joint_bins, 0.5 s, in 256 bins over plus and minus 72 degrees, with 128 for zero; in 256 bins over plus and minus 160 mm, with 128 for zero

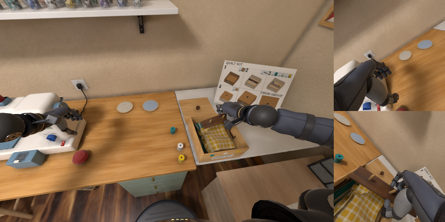R joints 51 85 -69 131 34 -50 53, 468 -332 180, 18 -10 -98, 97 19 16, 22, tips 17 21 107, 17 71 108, 6 45 63, -10 43 56, -22 42 51. L joints 33 84 -39 126 53 -51 53, 488 324 226, 13 -14 -98, -99 1 -14, 54, tips 15 -12 125, 21 -81 125, 4 -81 125, -13 -82 122, -28 -84 109. Torso joints 698. Base. Head -8 48. Camera 128 -11 658, 66 -9 -74, -14 -99 0

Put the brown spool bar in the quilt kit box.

114 122 121 135 91 112 161 18 128 128 128 128 128 128 128 128 128 128 128 128 128 128 128 128 128 128 128 128 128 128 144 128 128 128 128 128 128 128 128 128 128 128 128 128 128 128 128 128 128 128 128 128
